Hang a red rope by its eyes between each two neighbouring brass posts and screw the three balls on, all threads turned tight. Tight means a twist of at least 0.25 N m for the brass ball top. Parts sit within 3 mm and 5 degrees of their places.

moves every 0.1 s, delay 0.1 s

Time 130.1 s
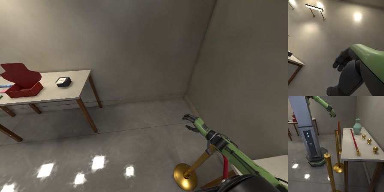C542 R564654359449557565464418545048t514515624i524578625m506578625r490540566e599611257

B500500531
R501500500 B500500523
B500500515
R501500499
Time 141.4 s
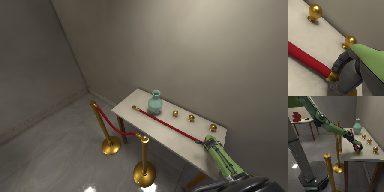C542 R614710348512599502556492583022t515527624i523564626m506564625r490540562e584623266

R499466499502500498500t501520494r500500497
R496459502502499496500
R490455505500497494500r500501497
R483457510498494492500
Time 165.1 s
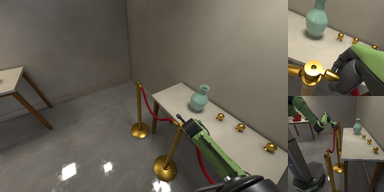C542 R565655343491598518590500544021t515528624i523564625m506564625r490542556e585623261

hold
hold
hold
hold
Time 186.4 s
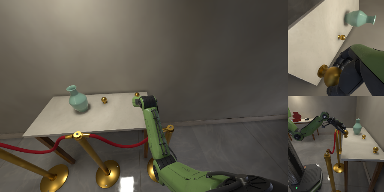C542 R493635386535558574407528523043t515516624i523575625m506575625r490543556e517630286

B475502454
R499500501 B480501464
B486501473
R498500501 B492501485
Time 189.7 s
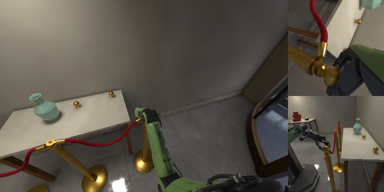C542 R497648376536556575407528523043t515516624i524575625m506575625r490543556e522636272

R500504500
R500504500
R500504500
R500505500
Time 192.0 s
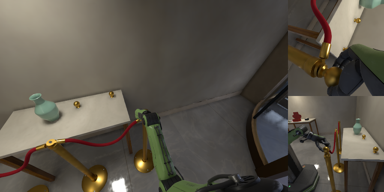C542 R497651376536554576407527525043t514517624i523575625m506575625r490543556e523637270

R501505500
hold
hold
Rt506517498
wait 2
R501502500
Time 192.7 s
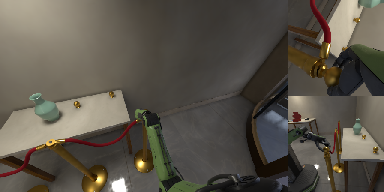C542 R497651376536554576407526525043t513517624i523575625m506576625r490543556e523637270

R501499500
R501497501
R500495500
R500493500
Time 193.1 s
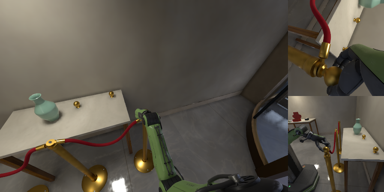C542 R497650375536555575407526525043t515518624i524576625m506576626r490543556e523637270

R500492500t505515497i498489498m500490497
R500492500
Rt502514497i497487498
Rt499516497i498489499m500494499
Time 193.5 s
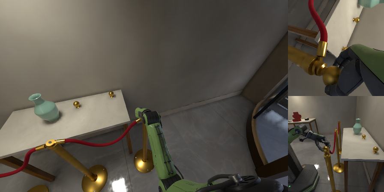C542 R497648376536555576407526525043t520517624i524575625m506574625r490543556e522637270

hold
Rt497517497
hold
hold
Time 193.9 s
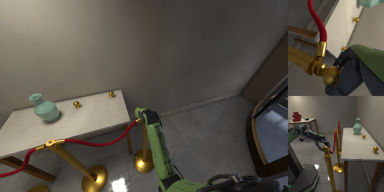C542 R497648376536555576407526525043t518517624i523575626m506574626r490543556e522637270

hold
R499500500497498497500
R499500501494497495500
R499499501495498496500t498516497i499490498
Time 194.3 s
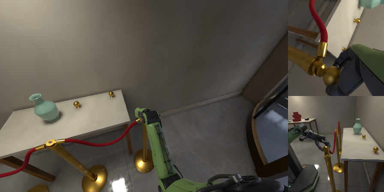C542 R497648376536556575407529523043t517517624i523575626m506574626r490543556e522637271

R499501500
R500502500
R500503500
R500505500
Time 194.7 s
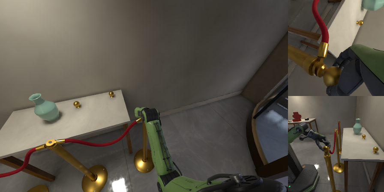C542 R497649376536557573407531521043t516517624i524575625m506575626r490543556e521636274

R500506499
R500504500
R500503500
hold
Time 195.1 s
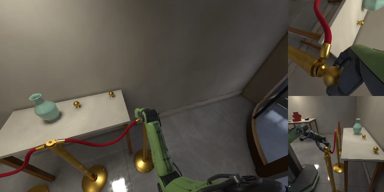C542 R497650376536557573407531521043t516517624i524575625m506574625r490543556e522636273

hold
hold
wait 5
R501499500
R501496500
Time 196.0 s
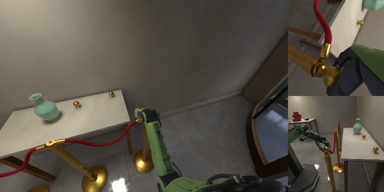C542 R497650376536557574407531521043t515516624i523575625m506574625r490543556e522636273

R501492501
R501490500500500500500
R500491500
Rt498513498i498487498m500492498
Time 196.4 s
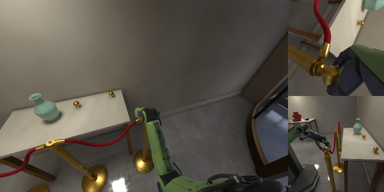C542 R497649375536558573407532521041t516520624i525577626m506575626r490543556e522636273

hold
R500500499
hold
Rt502515497i498490498m500495498
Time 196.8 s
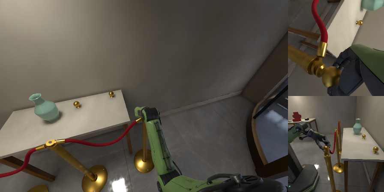C542 R497647376536558573407531521041t513518624i524575626m506573625r490543556e521636274

hold
R499500499
hold
R498500499
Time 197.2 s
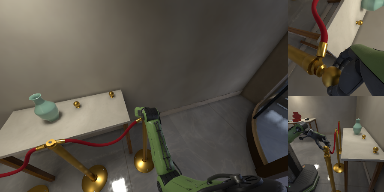C542 R497647376536558573407531521041t514518624i524575626m506573625r490543556e521636274

R499500499
R500501499
R500502500
R500504500
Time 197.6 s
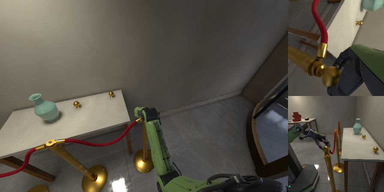C542 R496648376536558573407531521041t514518624i524575626m506573625r490543556e521636274

R500504500
R500504500
R500504500
hold
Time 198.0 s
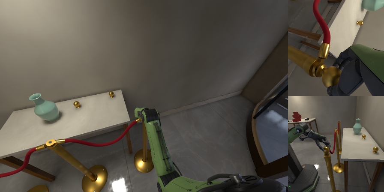C542 R496650376536558573407531521041t513518624i524575625m506573625r490543556e521636273

Rt503515497m501495499
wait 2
Rt503512498i499492498m500496499
Rt501505500i500497500m500498500
Rt500499500i500501500m500501500
Rt500498500i500502500m500502500
R500502500t500497500i500503500m500503500
Rt500496500i500504500m500504500
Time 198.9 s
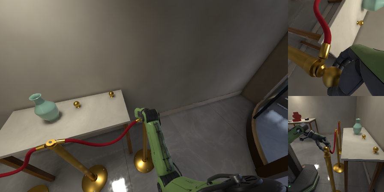C542 R496650376536558573407531521045t513516624i524577625m506575625r490543556e521636273

Rt501493500i500506500m500508500r500499504
Rt502495500r500498506
Rt502498500r500497507
Rm500501500r500499505
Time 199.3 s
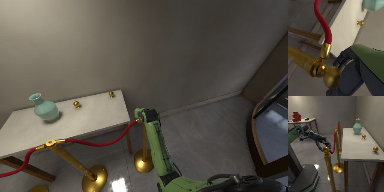C542 R496650376536558573407531521058t515510624i524583625m506583625r490541561e521636273

R500499500500499499500r500500504
R500500499497493492500
R500500499494485483500r500500502
R500500500492478477500
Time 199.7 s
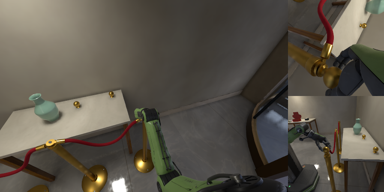C542 R496650376535557575410542510058t515510624i524583625m506583625r490540565e520635276

R501501500490473474500
R502501500488470474500
R503500500486469475500
R503499500485468478500
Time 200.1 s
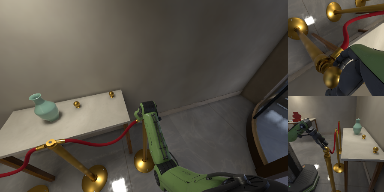C542 R497650376526557578431568474058t515510624i524583625m506583625r490540566e518632282

R503499500485467480500
R503499501485466482500
R504498501484465484500
R503498501485467488500
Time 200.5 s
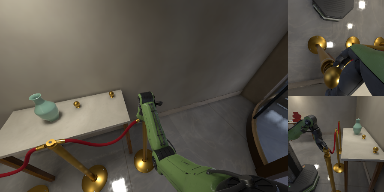C542 R497650376504571571480570431058t515510624i524583625m506583625r490540566e516624296

R503499502487472491500
R502500501492482495500
hold
hold
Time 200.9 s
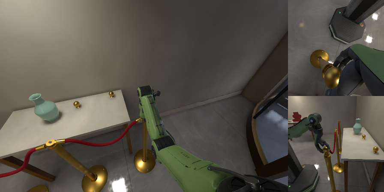C542 R498651375492579561506561421058t515510624i524583625m506583625r490540566e516619302

hold
Rt500506500i500495500m500495500
hold
Ri500495500m500495500
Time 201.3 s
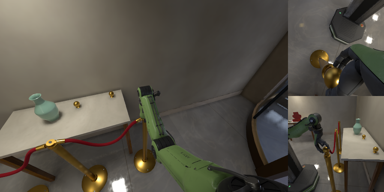C542 R498651375492579561506561421053t515513624i524581625m506581625r490540566e516619302

Rt500499500i500495500m500495500
Rt500499500i500495500m500495500
Ri500495500m500495500
Ri500495500m500499500
R499499501t500504500i500499500m500499500
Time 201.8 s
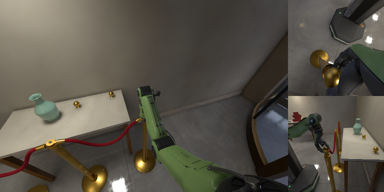C542 R498651375492579561506561421047t515512624i524574626m506575626r490540566e516619302

Rt500510499i499497499m500496498r500500498
Rt501516499i499494499m500493498r500500497
R499500500499508500500t501516498i499491498m500491497
R497499500497526501500i499490498m500490498r500500497
R495499501496544501500t502515498r500500497
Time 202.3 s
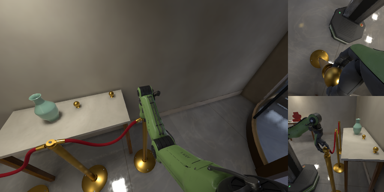C542 R497650376494579561503561421044t515516624i524575625m506575625r490540563e516619302

R493499502497555500500
R493500504497559500500r500500497
R494500505498561499500
R495500506498561499500r500501497
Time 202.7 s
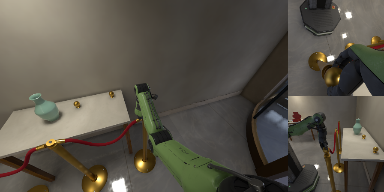C542 R497650376534582547449558436043t514516624i524575625m506575626r490540560e513614307

R496500507498561499500
R497500507499562498500
R499500507500561498500r500501498
R501500506500561498500
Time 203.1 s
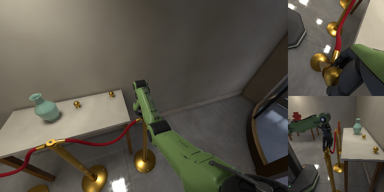C542 R497651377558581502419558495044t516516624i524575625m506575626r490541557e512606314

R502500506500561498500
R504500505501561498500
R505500504502561498500
R506500503502561498500
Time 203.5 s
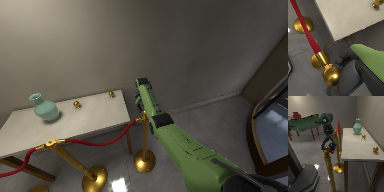C542 R497651377537580452452560564044t516516624i524574625m506574626r490542556e515601318

R507500501501561498500
R508500500502561498500
R507499498502561498500
R507499497503561499500
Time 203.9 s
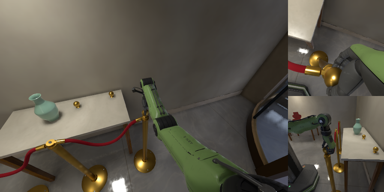C542 R497651377496580441511559580043t515516624i524574625m506574626r490542556e518604316

R506500495503561499500
R505499494503561500500
R505500493503561500500
R503500492503561501500
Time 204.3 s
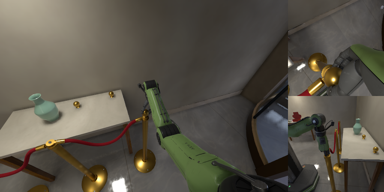C542 R497651377450583473574556537043t515516624i524575625m506575626r490542556e522614309

R502500492503561502500
R500500492504560503500
R499501493504560504500
R498501494502558505500
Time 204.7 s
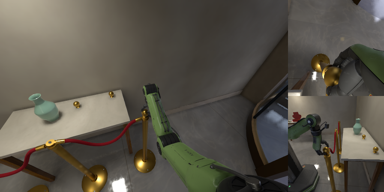C542 R498651376444581519578559479043t516516624i524575625m506575626r490542556e521619304

R496500495500554505500
R496500497499542504500
R498499499500523502500
hold
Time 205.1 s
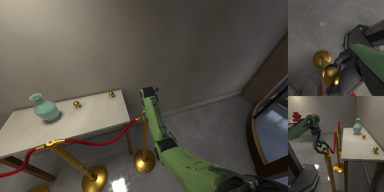C542 R498651376470578555538563432044t515515625i524574625m506574625r490542556e519621300

R499499500
hold
hold
hold
